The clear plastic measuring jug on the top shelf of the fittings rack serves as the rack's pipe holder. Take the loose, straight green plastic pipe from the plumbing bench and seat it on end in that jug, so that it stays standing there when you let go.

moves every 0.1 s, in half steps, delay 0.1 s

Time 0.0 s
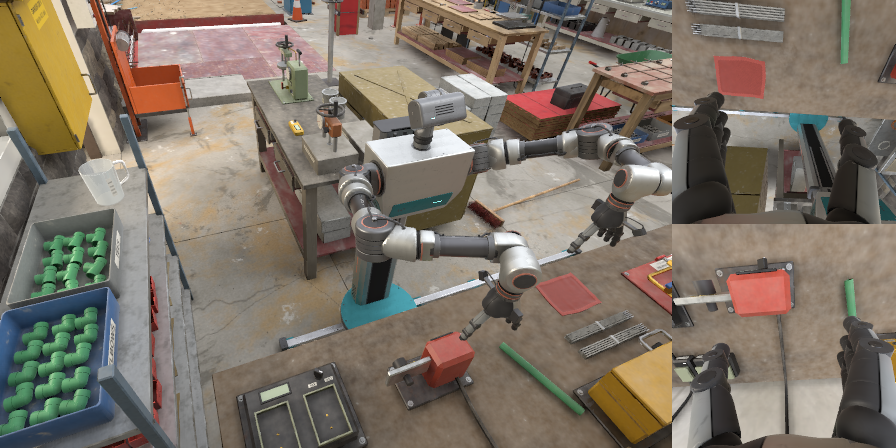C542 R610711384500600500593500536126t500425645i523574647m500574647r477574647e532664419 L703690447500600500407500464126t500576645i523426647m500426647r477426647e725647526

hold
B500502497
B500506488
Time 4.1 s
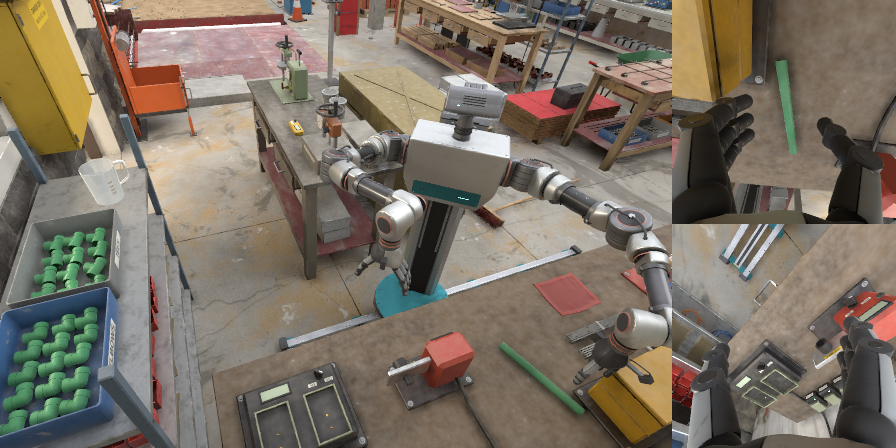C542 R543710424500600500594500466126t500425645i523574647m500574647r477574647e507664501 L689745369500600501411501454074t500548646i523457647m500457647r477457647e721673445

L508580492497476501500t500499500
L504564495497482501500
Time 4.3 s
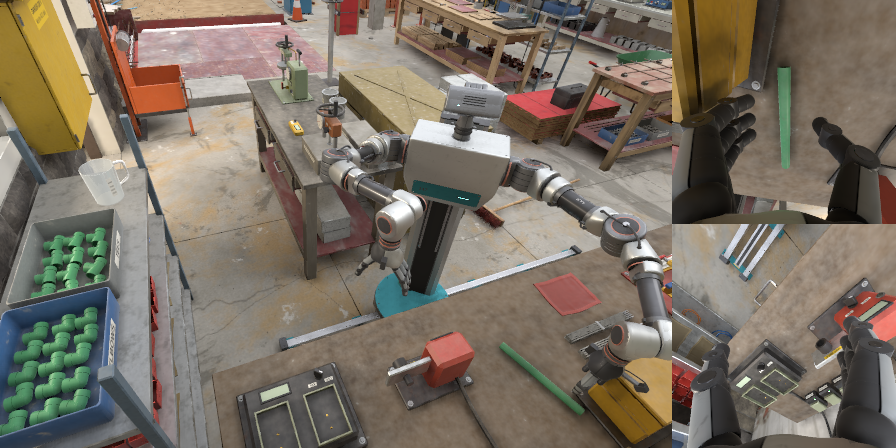C542 R543711424500600500594500466126t500425645i523574647m500574647r477574647e507664501 L690757368500600501418500443069t500544645i523457647m500457647r477457647e719681443

L501548498498488499500
L498534499
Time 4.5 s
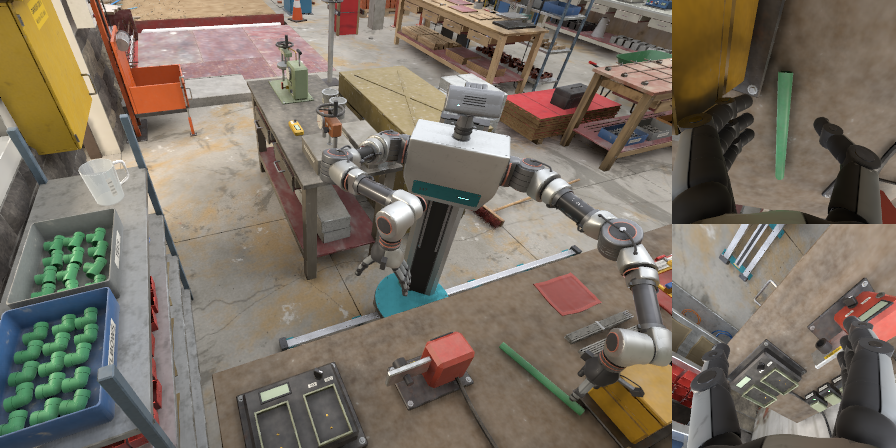C542 R544710424500600500594500466126t500425645i523574647m500574647r477574647e507664501 L690761367500600500420500440071t500545645i523456647m500456647r477456647e719683443

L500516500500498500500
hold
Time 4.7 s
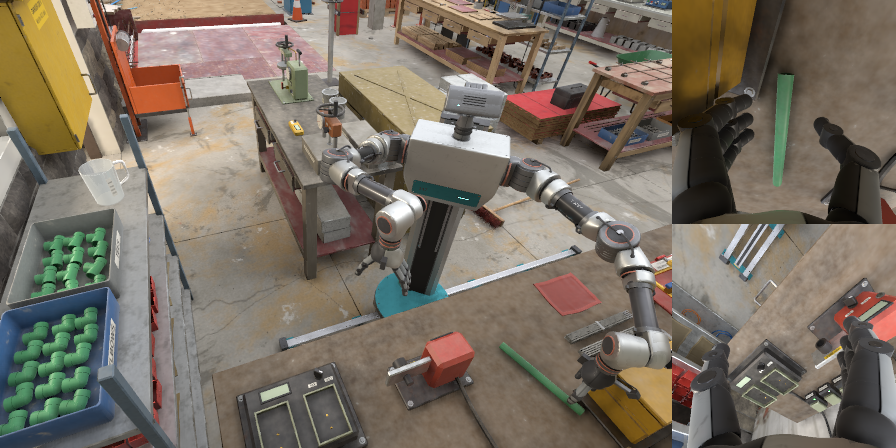C542 R543711424500600500594500466126t500425645i523574647m500574647r477574647e507664501 L690765367500600500421500439071t500545645i523456647m500456647r477456647e718685443

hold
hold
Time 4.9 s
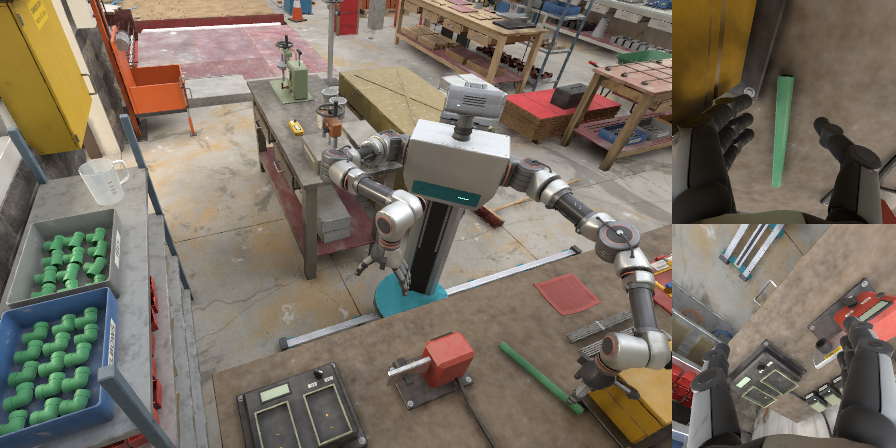C542 R543711424500600500594500466126t500425645i523574647m500574647r477574647e507664501 L690765367500600500421500438071t500545645i523456647m500456647r477456647e718685443

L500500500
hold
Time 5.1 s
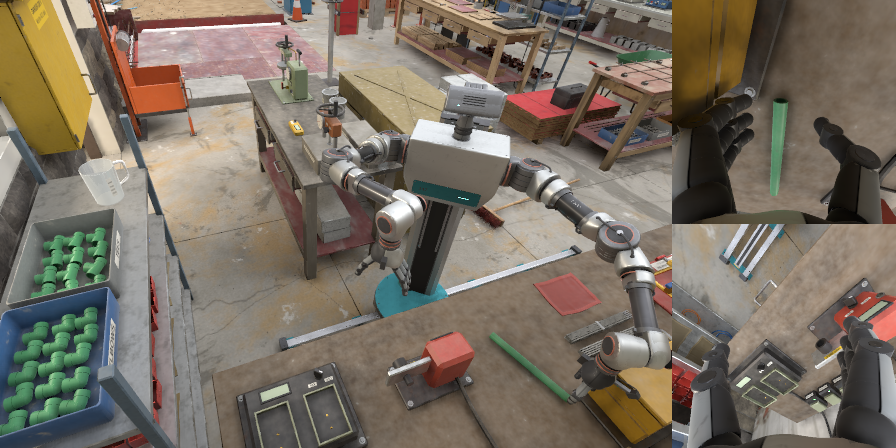C542 R543710424500600500594500466126t500425645i523574647m500574647r477574647e507664501 L690764367500600500421500438071t500545645i523456647m500456647r477456647e718685443

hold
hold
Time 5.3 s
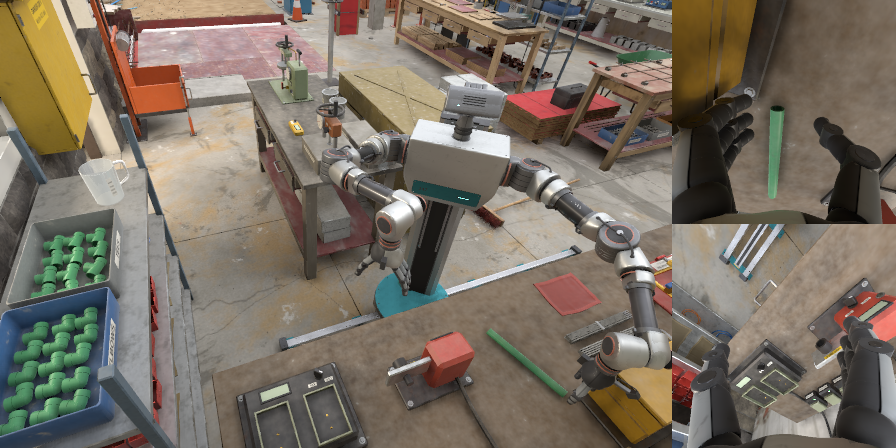C542 R543711424500600500594500466126t500425645i523574647m500574647r477574647e507664501 L690765367500600500421500438071t500545645i523456647m500456647r477456647e718685443

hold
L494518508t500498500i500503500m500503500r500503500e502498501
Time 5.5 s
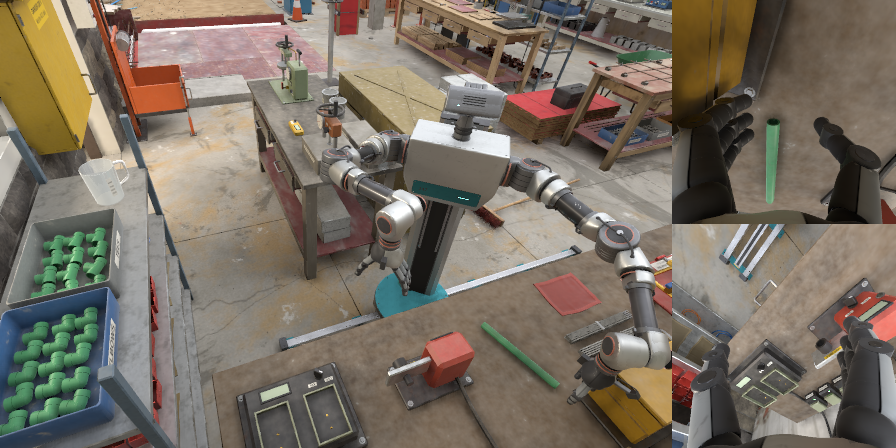C542 R543710424500600500594500466126t500425645i523574647m500574647r477574647e507664501 L690765367500600500421500438071t500545645i523456647m500456647r477456647e718685443

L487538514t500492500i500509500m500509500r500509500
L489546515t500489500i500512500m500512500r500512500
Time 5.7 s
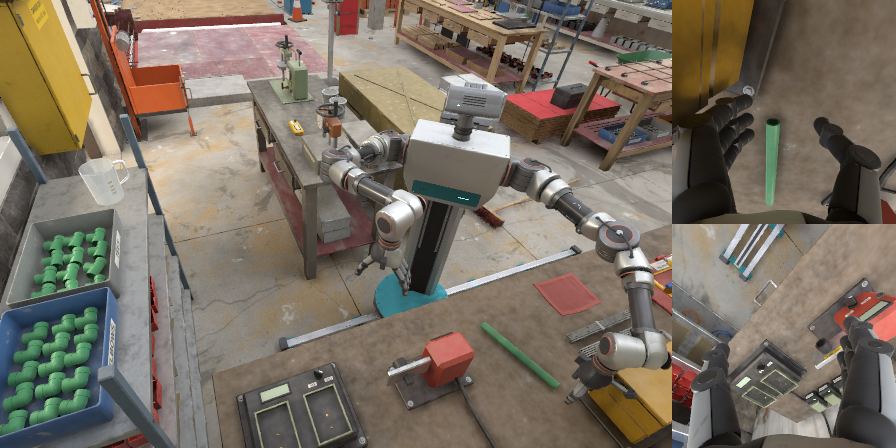C542 R543710424500600500594500466126t500425645i523574647m500574647r477574647e507664501 L689767369500600500421500438069t500544645i523457647m500457647r477457647e718685443

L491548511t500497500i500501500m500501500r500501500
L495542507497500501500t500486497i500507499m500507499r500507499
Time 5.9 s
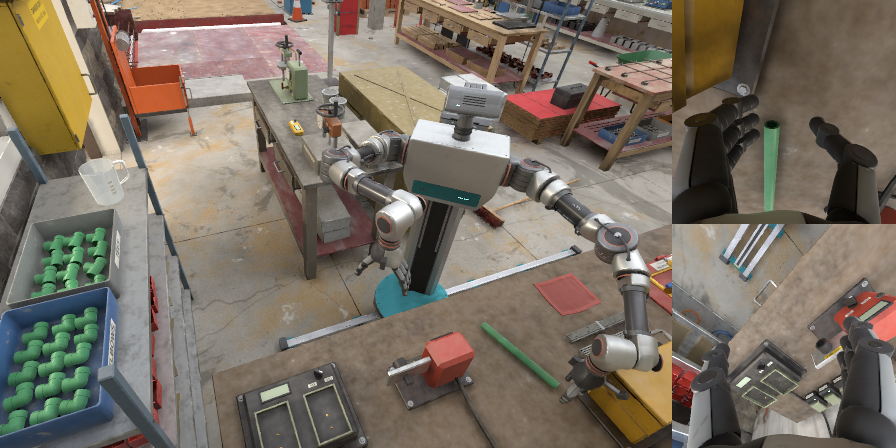C542 R543710424500600500594500466126t500425645i523574647m500574647r477574647e507664501 L688773370500600500421500438056t500538646i523465647m500465647r477465647e718687443

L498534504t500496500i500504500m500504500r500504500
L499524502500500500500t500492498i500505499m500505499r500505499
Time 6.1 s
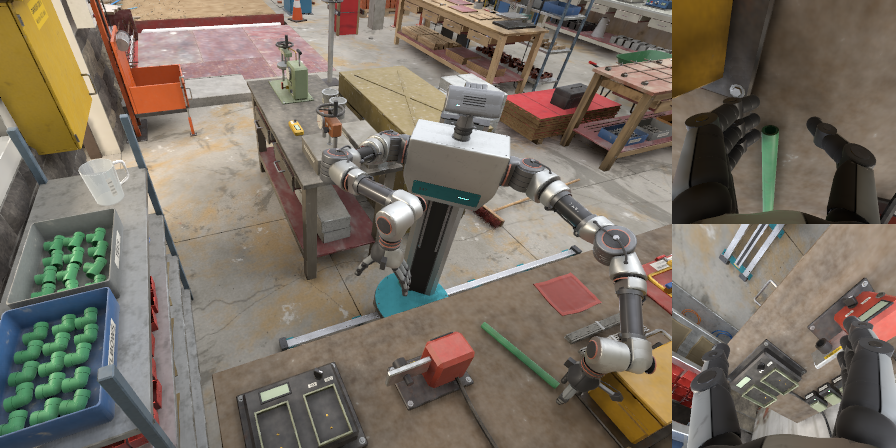C542 R543711424500600500594500466126t500425645i523574647m500574647r477574647e507664501 L688777371500600499421499438050t500534645i523466647m500466647r477466647e718689443

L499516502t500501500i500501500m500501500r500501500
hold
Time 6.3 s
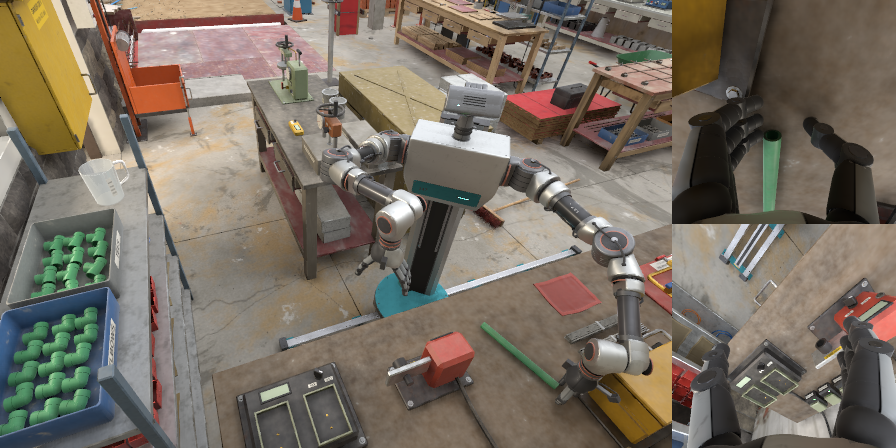C542 R544710424500600500594500466126t500425645i523574647m500574647r477574647e507664501 L687779371500600500421500438045t500531644i523469646m500469646r477468646e718691443

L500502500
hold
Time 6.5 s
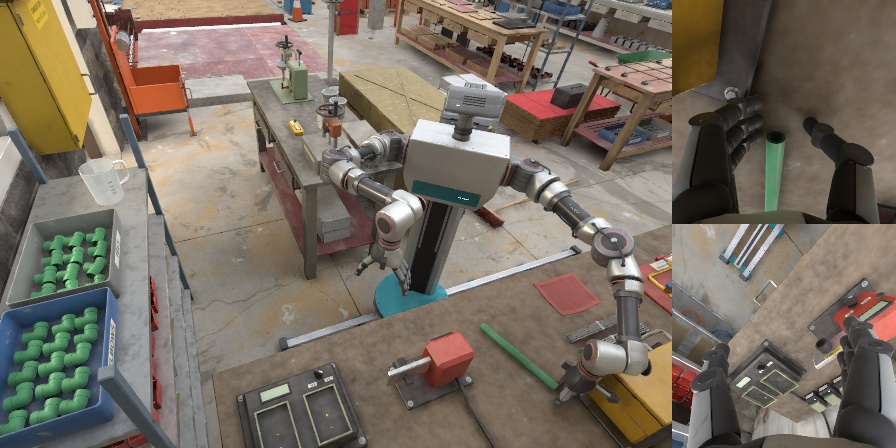C542 R543711424500600500594500466126t500425645i523574647m500574647r477574647e507664501 L687780371500600500421500438046t500532644i523468646m500468646r477468646e717691443

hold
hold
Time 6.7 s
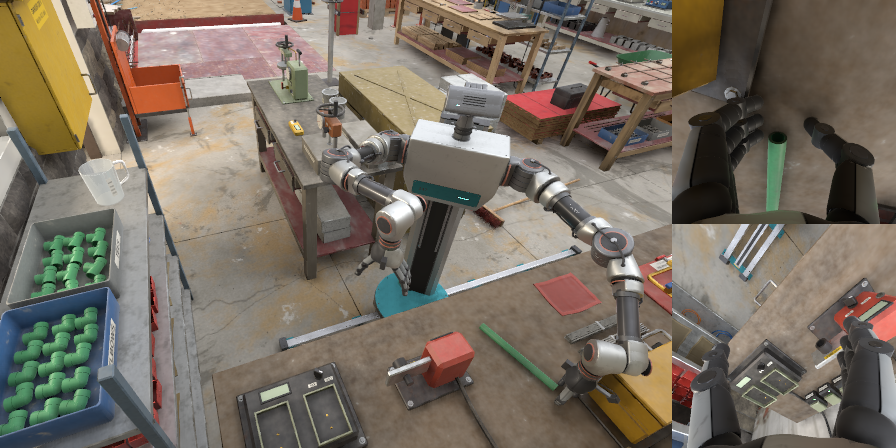C542 R543710424500600500594500466126t500425645i523574647m500574647r477574647e507664501 L688780371500600500421500438046t500533644i523468646m500468646r477468646e717691443

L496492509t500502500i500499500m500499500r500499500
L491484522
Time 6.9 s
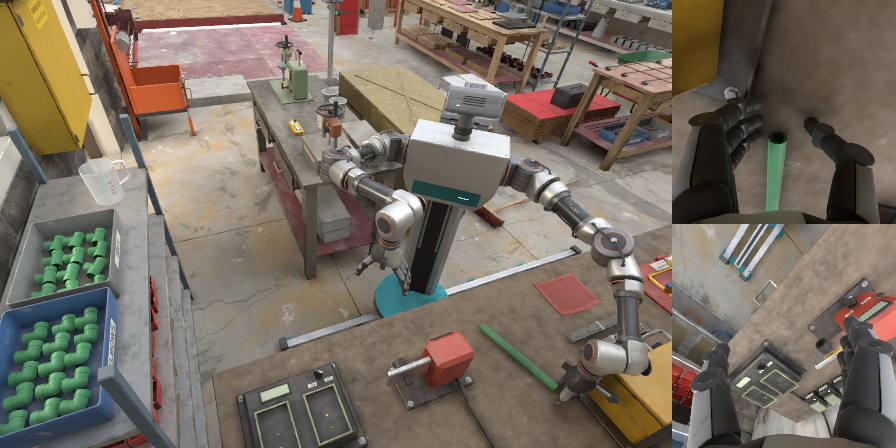C542 R543711424500600500594500466126t500425645i523574647m500574647r477574647e507664501 L687779372500600500421500438047t500533644i523468646m500468646r477468646e718691443

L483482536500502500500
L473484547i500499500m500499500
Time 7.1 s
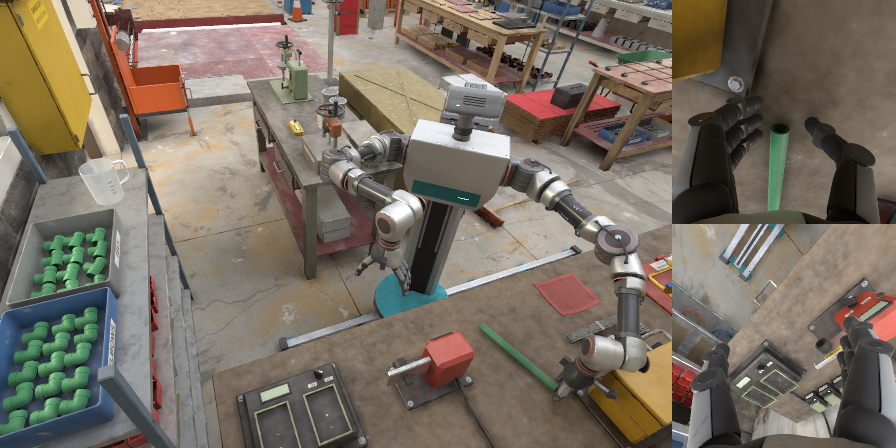C542 R543711424500600500594500466126t500425645i523574647m500574647r477574647e507664501 L685777376500600499421500439048t500534644i523468646m500468646r477468646e721688444

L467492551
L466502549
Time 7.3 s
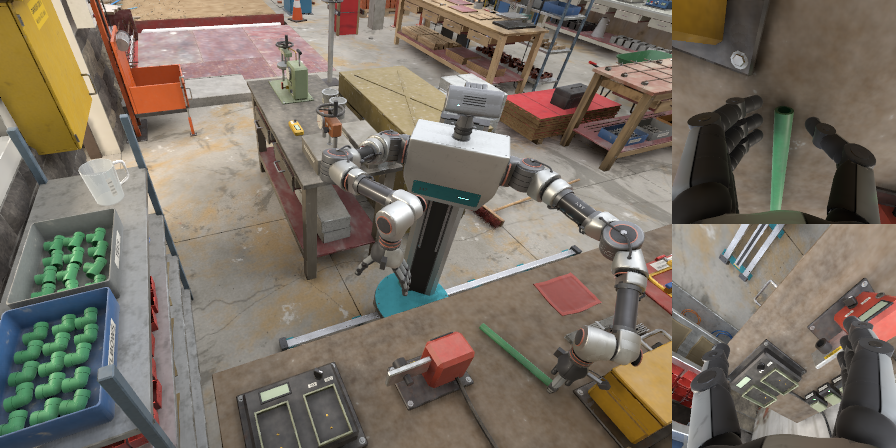C542 R543710424500600500594500466126t500425645i523574647m500574647r477574647e507664501 L683776380500600499421499439049t500534644i523467646m500467646r477468646e723686445

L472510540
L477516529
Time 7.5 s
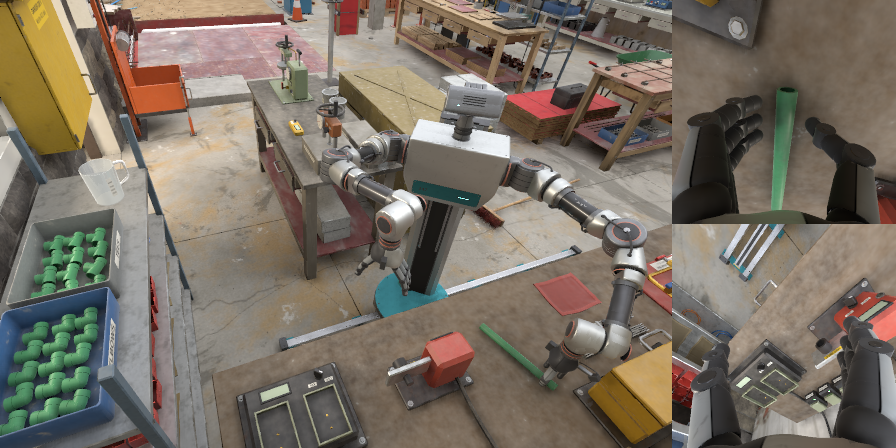C542 R543710424500600500594500466126t500425645i523574647m500574647r477574647e507664501 L678777386500600499421500439049t500534644i523467646m500467646r477468646e725685446

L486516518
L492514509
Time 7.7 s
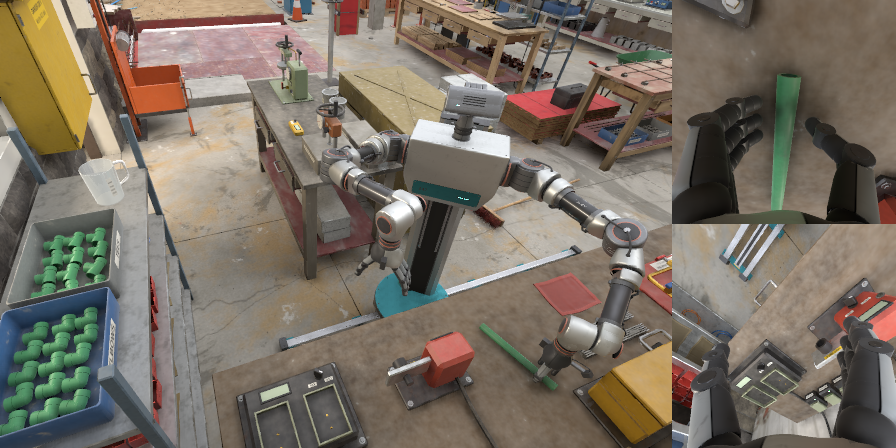C542 R543710424500600500594500466126t500425645i523574647m500574647r477574647e507664501 L677779388500600499421500439049t500534644i523467646m500467646r477468646e725685446

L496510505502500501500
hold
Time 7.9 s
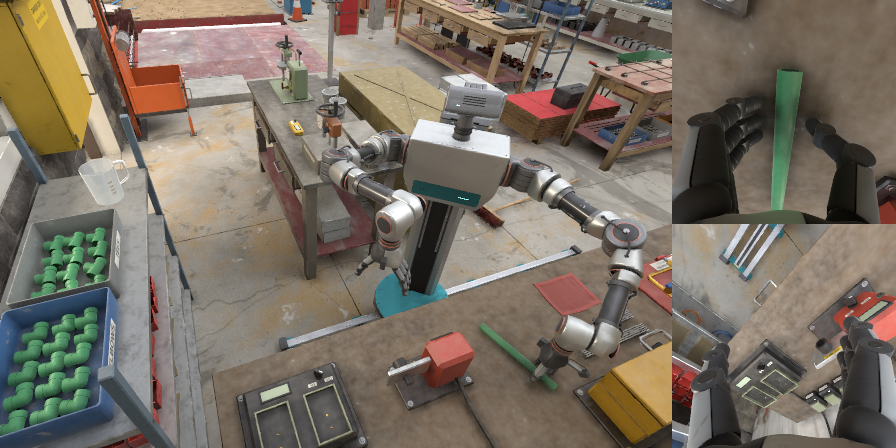C542 R543710424500600500594500466126t500425645i523574647m500574647r477574647e507664501 L676780389500600500421500439049t500534644i523467646m500467646r477467646e725685446

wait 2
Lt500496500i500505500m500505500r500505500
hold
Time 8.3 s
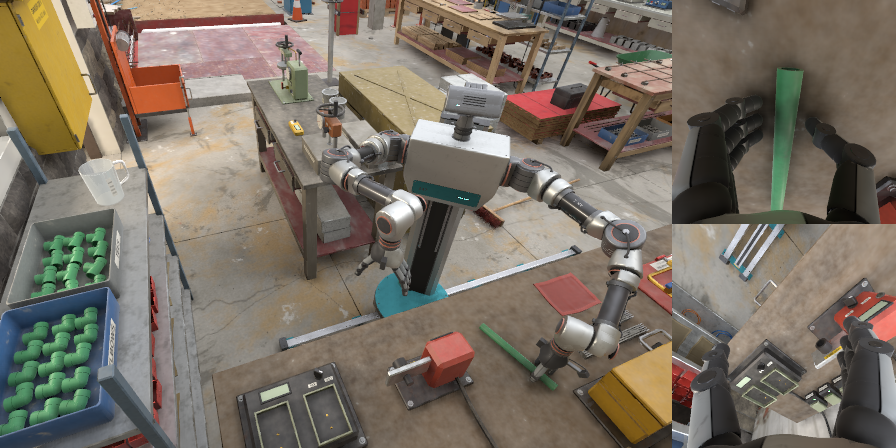C542 R543710424500600500594500466126t500425645i523574647m500574647r477574647e507664501 L676780389500600500421500439049t500534644i523467646m500467646r477468646e725686446

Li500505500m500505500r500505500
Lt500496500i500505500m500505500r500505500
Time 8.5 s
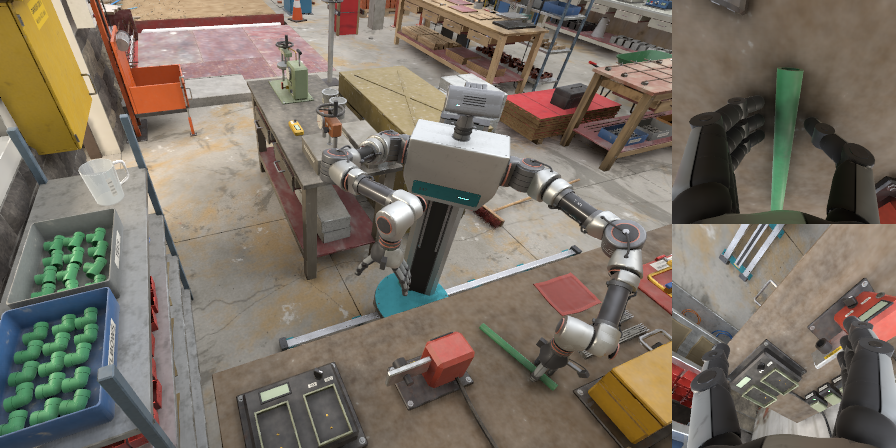C542 R543710424500600500594500466126t500425645i523574647m500574647r477574647e507664501 L676780389500600500421500439044t500532644i523470647m500470647r477471646e725686446

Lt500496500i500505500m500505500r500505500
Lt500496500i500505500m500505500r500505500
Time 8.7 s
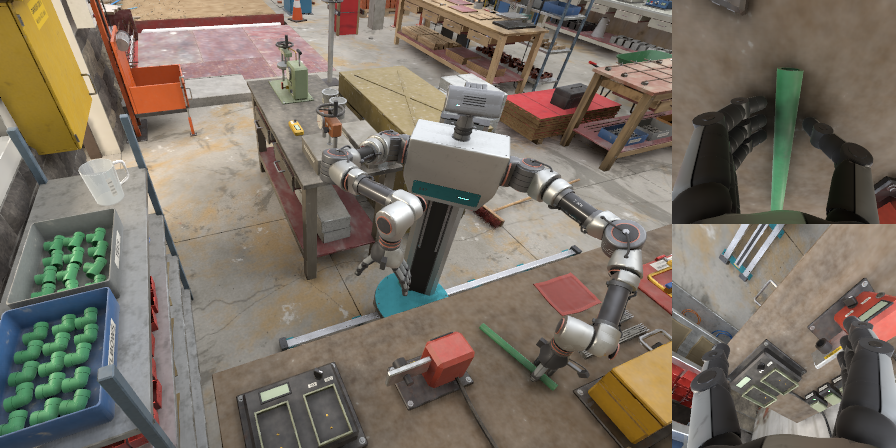C542 R543710424500600500594500466126t500425645i523574647m500574647r477574647e507664501 L676780389500600500421500439040t500531644i523473646m500473646r477473646e725686446

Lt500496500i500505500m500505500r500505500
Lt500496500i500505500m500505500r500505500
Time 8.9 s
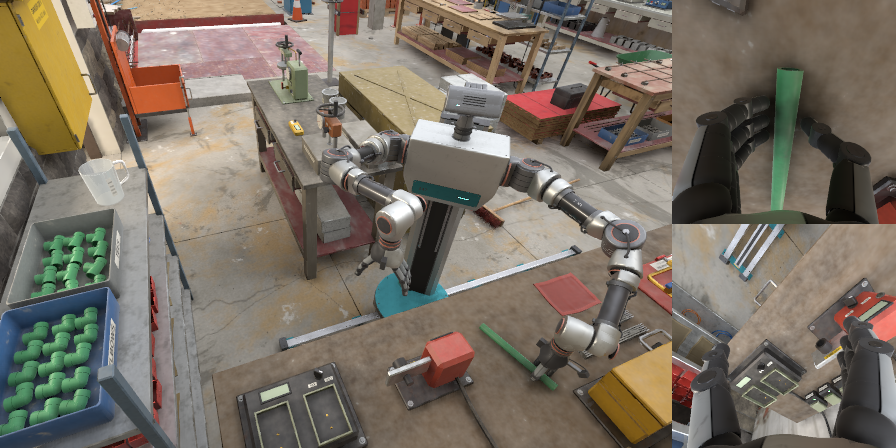C542 R543710424500600500594500466126t500425645i523574647m500574647r477574647e507664501 L676780389500600500421500439033t500528644i523477646m500477646r477477646e725686446

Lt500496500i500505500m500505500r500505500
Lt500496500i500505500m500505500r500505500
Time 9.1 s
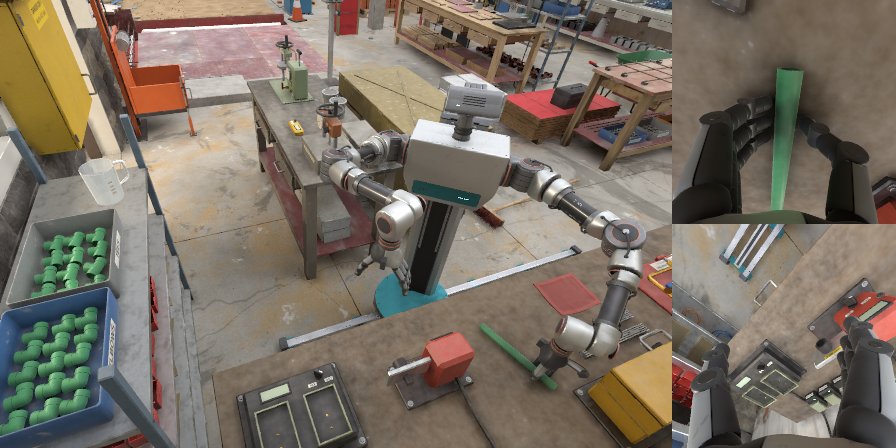C542 R543710424500600500594500466126t500425645i523574647m500574647r477574647e507664501 L676780389500600500421500439029t500526644i523479646m500479646r477479646e725686446

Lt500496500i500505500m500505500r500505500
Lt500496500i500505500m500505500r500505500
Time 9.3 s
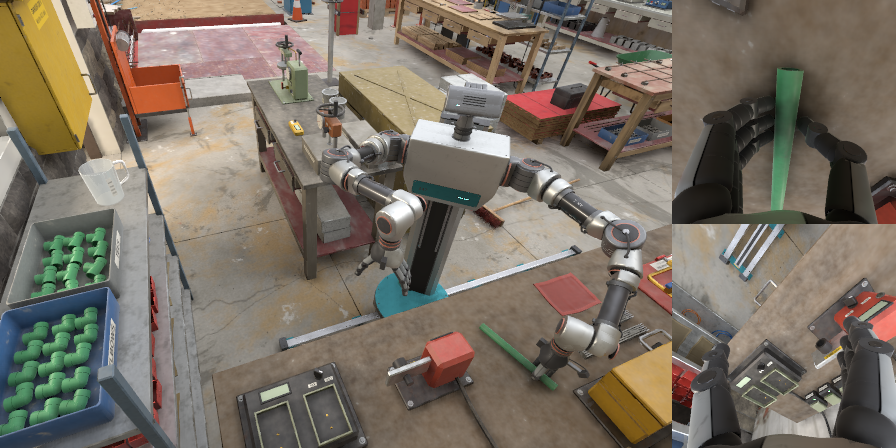C542 R543710424500600500594500466126t500425645i523574647m500574647r477574647e507664501 L676780389500600500421500439023t500524644i523482647m500482647r477482647e725686446

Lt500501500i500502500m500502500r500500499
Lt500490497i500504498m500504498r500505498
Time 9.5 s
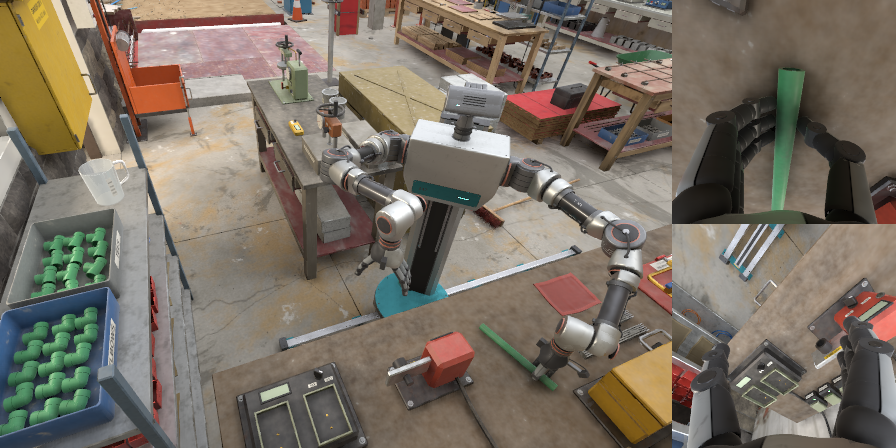C542 R543710424500600500594500466126t500425645i523574647m500574647r477574647e507664501 L676780389500600500421500439022t500523645i523484647m500484647r477484647e725686446

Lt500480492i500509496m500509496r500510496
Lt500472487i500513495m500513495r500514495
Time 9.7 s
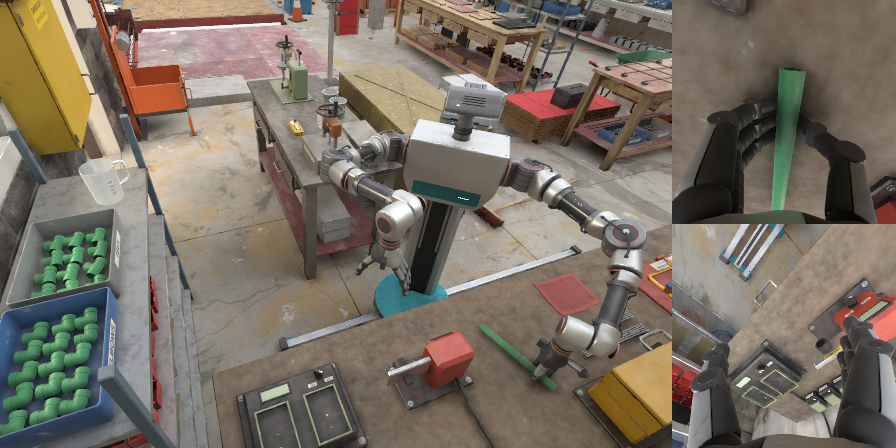C542 R543710424500600500594500466126t500425645i523574647m500574647r477574647e507664501 L676780389500600500421500439022t500524645i523484647m500484647r477484646e725686446

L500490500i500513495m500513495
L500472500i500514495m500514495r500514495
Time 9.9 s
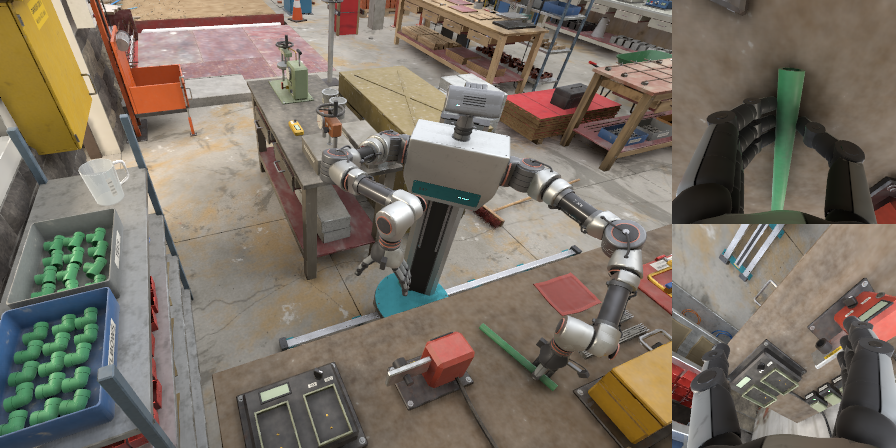C542 R543711424500600500594500466126t500425645i523574647m500574647r477574647e507664501 L676780389500600500421500439019t500521644i523484646m500484646r477484646e725686446

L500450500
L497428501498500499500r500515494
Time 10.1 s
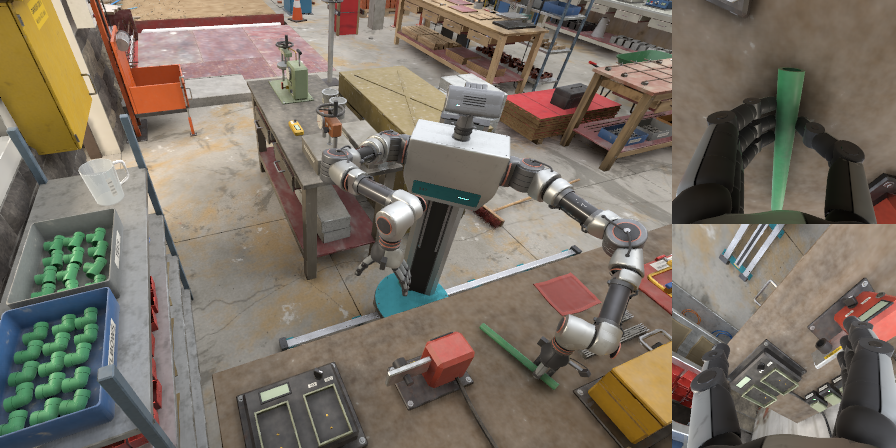C542 R543711424500600500594500466126t500425645i523574647m500574647r477574647e507664501 L676778389500600500421500439019t500521644i523484646m500484646r477484646e725684446

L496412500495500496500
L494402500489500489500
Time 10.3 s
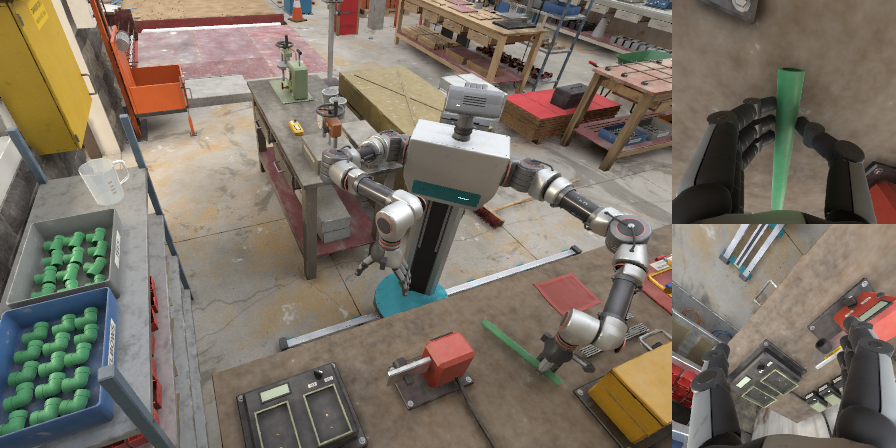C542 R543711424500600500594500466126t500425645i523574647m500574647r477574647e507664501 L676770389500600499421499439019t500521644i523484646m500484646r477484646e727681447

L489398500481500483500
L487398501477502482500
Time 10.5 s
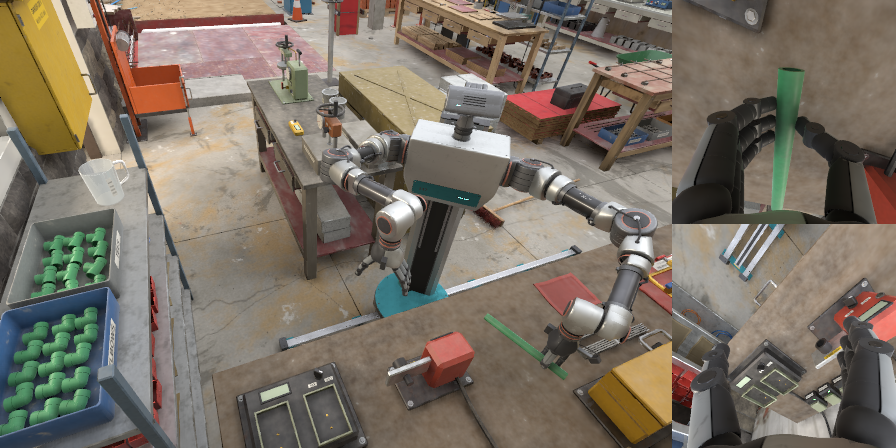C542 R544710424500600500594500466126t500425645i523574647m500574647r477574647e507664501 L675759389504600495421500439019t500521644i523484646m500484646r477484646e728675448

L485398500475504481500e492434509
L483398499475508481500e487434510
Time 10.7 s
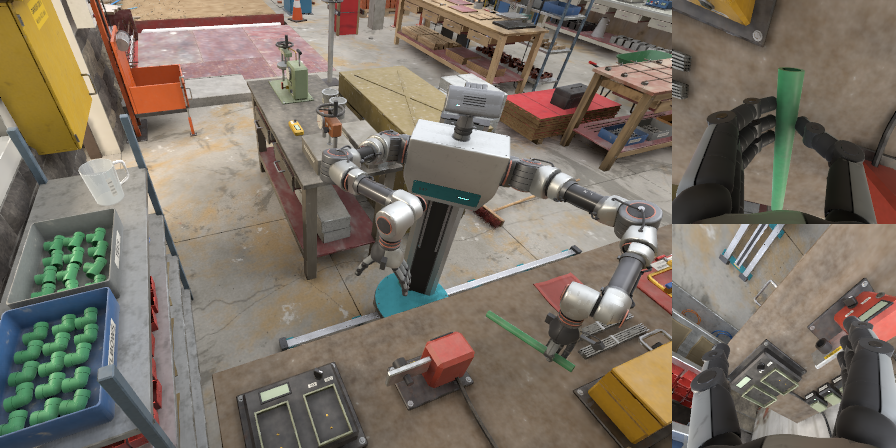C542 R543711424500600500594500466126t500425645i523574647m500574647r477574647e507664501 L674748388510598485420500440019t500521644i523484646m500484646r477484646e729668449

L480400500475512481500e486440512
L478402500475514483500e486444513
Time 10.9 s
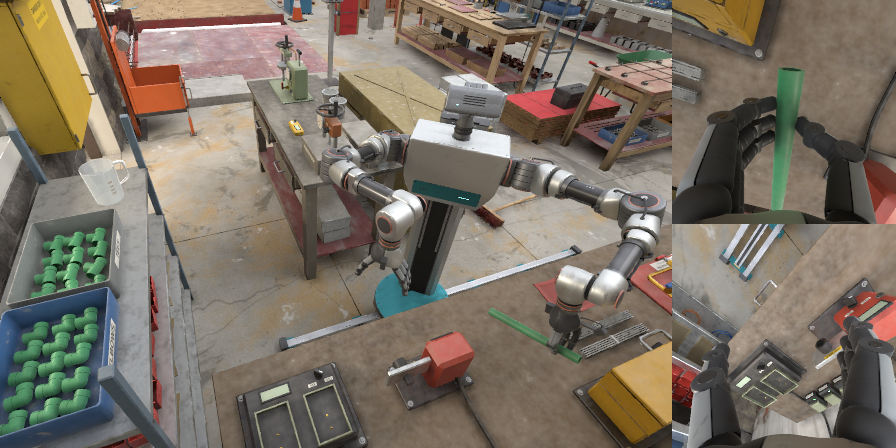C542 R543710424500600500594500466126t500425645i523574647m500574647r477574647e507664501 L672736388517595475418499442019t500521644i523484646m500484646r477484646e727661451

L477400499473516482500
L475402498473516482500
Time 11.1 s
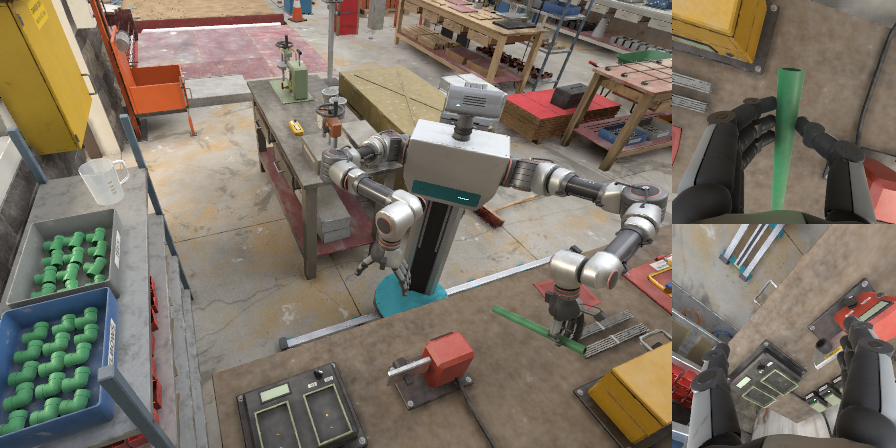C542 R543711424500600500594500466126t500425645i523574647m500574647r477574647e507664501 L670725388522591465415499447019t500521644i523484646m500484646r477484646e726655452

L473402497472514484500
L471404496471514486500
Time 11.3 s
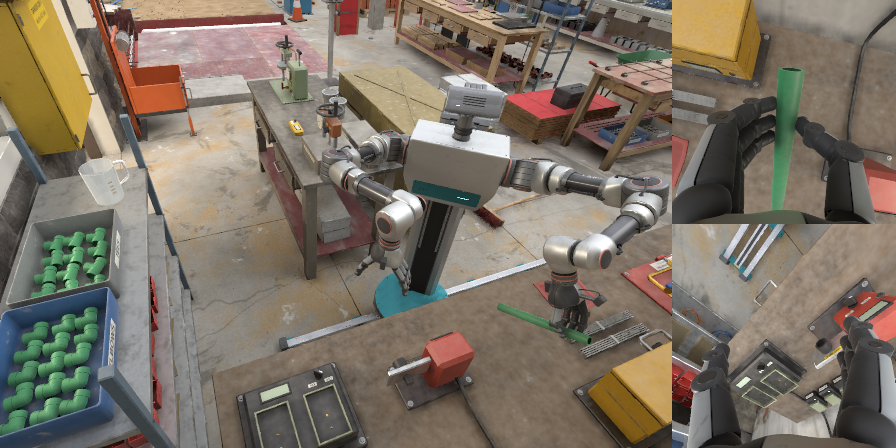C542 R543710424500600500594500466126t500425645i523574647m500574647r477574647e507664501 L667711387526583451411500454019t500521644i523484646m500484646r477484646e724646455

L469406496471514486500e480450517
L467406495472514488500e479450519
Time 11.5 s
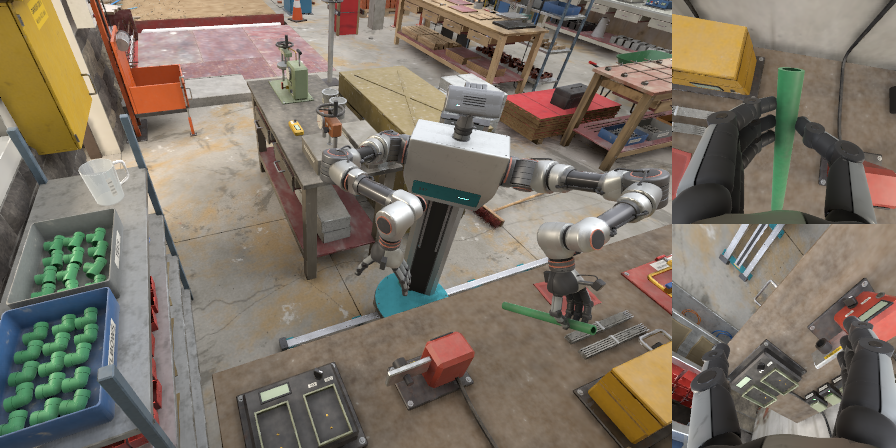C542 R543710424500600500594500466126t500425645i523574647m500574647r477574647e507664501 L664700387527576440409500459019t500521644i523484646m500484646r477484646e721641457

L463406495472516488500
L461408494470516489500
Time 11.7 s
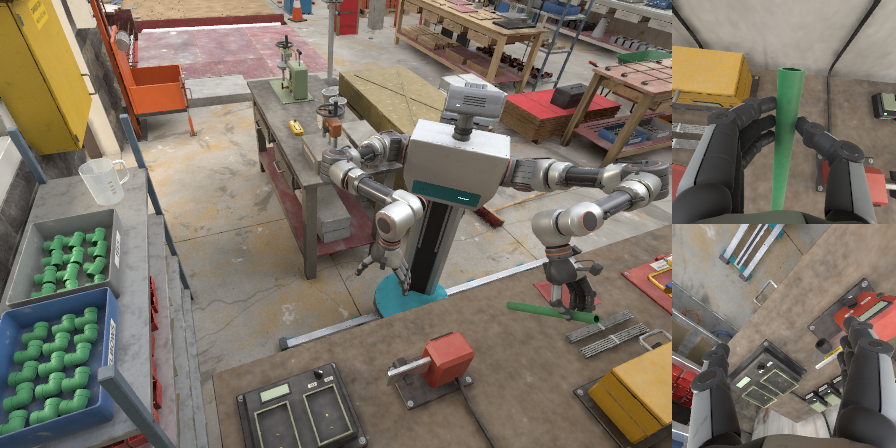C542 R543710424500600500594500466126t500425645i523574647m500574647r477574647e507664501 L661692386527569433407500462019t500521644i523484646m500484646r477484646e720638458

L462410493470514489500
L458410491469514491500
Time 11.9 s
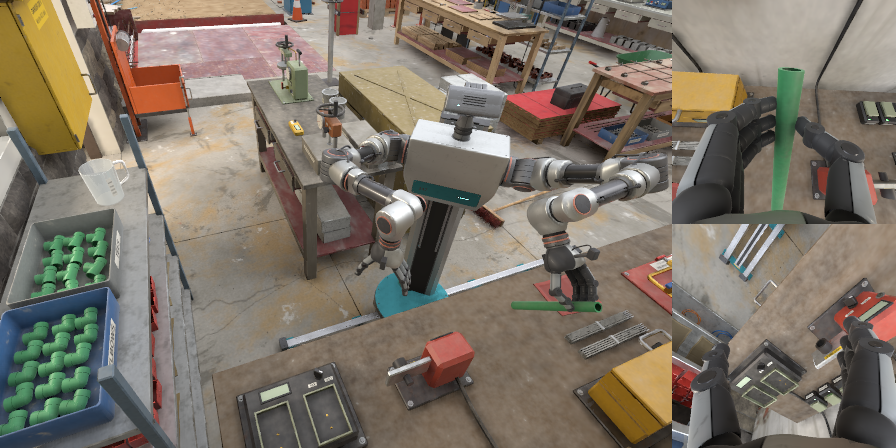C542 R543710424500600500594500466126t500425645i523574647m500574647r477574647e507664501 L655678385525558422405500470019t500521644i523484646m500484646r477484646e717632461

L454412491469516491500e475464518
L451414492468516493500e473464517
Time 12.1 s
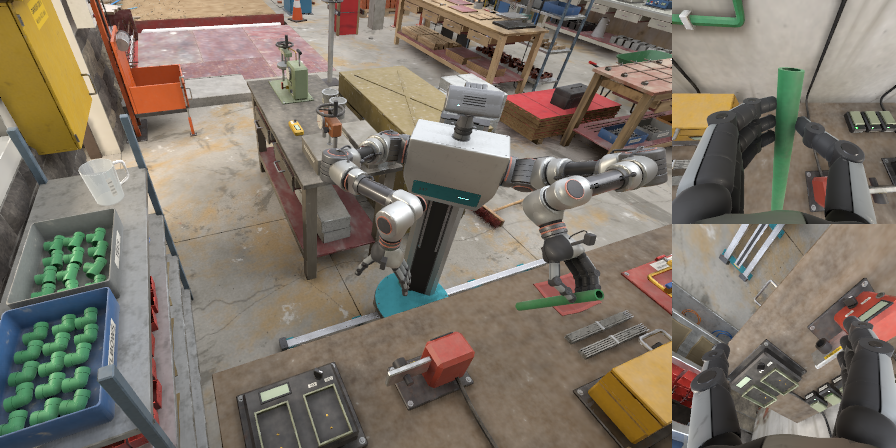C542 R543711424500600500594500466126t500425645i523574647m500574647r477574647e507664501 L650668384522547415403500475019t500521644i523484646m500484646r477484646e714628462

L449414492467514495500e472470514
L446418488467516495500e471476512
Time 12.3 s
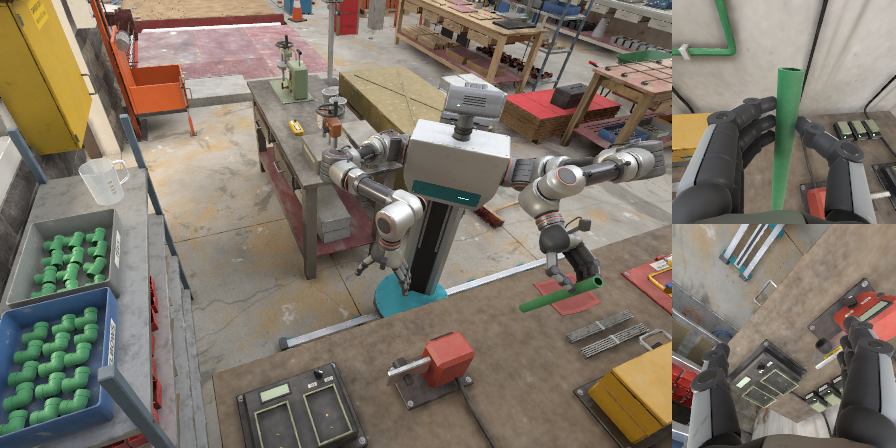C542 R543710424500600500594500466126t500425645i523574647m500574647r477574647e507664501 L646661383519539410402500479019t500521644i523484646m500484646r477484646e713626463

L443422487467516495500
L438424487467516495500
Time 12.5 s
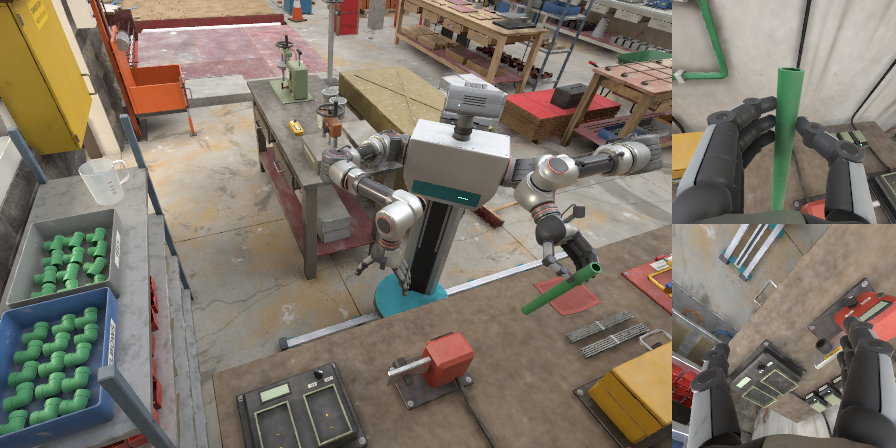C542 R543711424500600500594500466126t500425645i523574647m500574647r477574647e507664501 L640651381514527405401500485019t500521644i523484646m500484646r477484646e709623465

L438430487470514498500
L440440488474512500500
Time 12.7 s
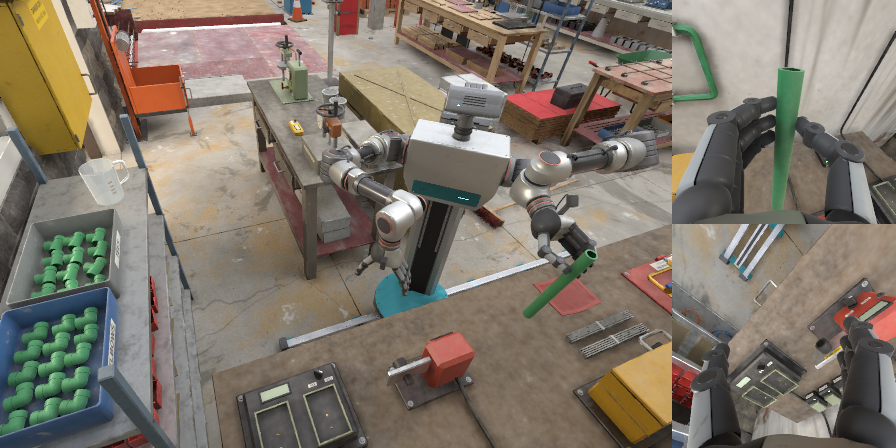C542 R543710424500600500594500466126t500425645i523574647m500574647r477574647e507664501 L633642380509514401400500491019t500521644i523484646m500484646r477484646e705621465

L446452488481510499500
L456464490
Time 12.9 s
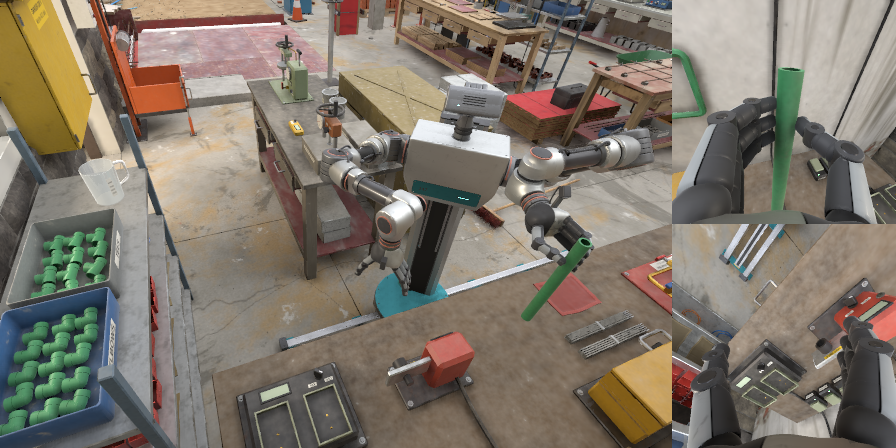C542 R543710424500600500594500466126t500425645i523574647m500574647r477574647e507664501 L626635378504505400400500496019t500521644i523484646m500484646r477484646e701620465

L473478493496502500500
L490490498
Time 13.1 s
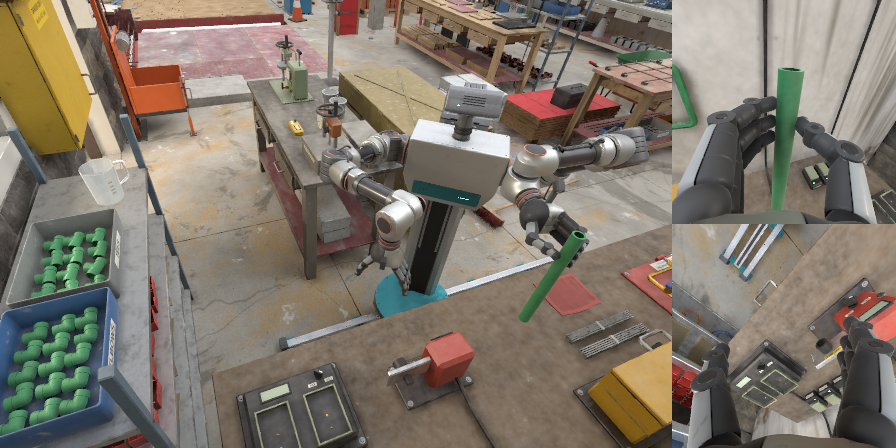C542 R543710424500600500594500466126t500425645i523574647m500574647r477574647e507664501 L621631377502501400400500498019t500521644i523484646m500484646r477484646e697619465

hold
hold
